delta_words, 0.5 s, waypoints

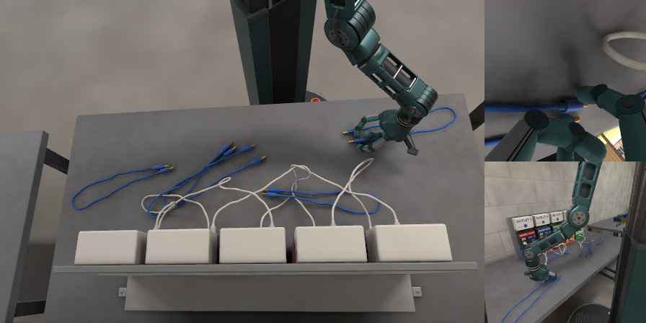R 259 1030 411, -63 78 -6, -77 -63 -7, 34, tips 0 29 106, 21 12 153, -20 12 153. Base. Camera 1799, -11 94 32, 99 11 0

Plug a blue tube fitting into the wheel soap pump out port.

R right 0 close 28i471483487m529484488 B500500500
